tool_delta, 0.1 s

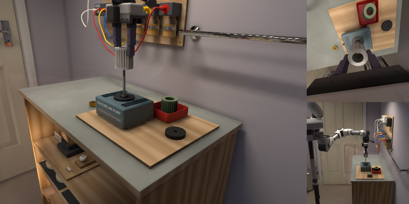R -81 72 615, 0 100 0, 69 0 -72, 52. Camera 294, 1 35 94, 100 -4 0

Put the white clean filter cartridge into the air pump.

R500500535500500499494
